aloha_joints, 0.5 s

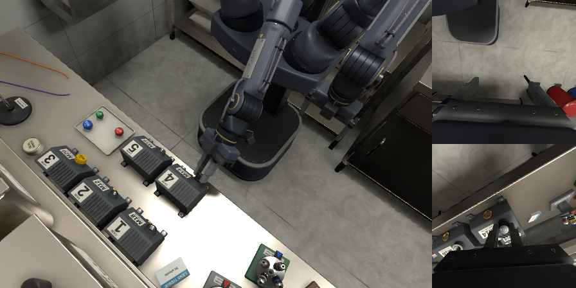R joints -64 87 -50 67 8 19 72, 625 157 76, 71 0 -71, 28 92 28, 23. L joints 2 3 -15 124 -25 49 -1, 316 325 164, 0 0 -100, 0 100 0, 110. Torso joints 466. Camera 893 351 840, -42 -26 -87, -64 77 8
[0.033, 0.061, -0.268, 2.171, -0.430, 0.852, -0.024, 1.00, -1.110, 1.525, -0.880, 1.169, 0.134, 0.335, 1.260, 0.20, 0.466]

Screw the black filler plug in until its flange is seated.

[0.033, 0.060, -0.268, 2.172, -0.430, 0.852, -0.024, 1.00, -1.173, 1.620, -1.066, 1.169, 0.626, 0.383, 2.117, 0.00, 0.466]
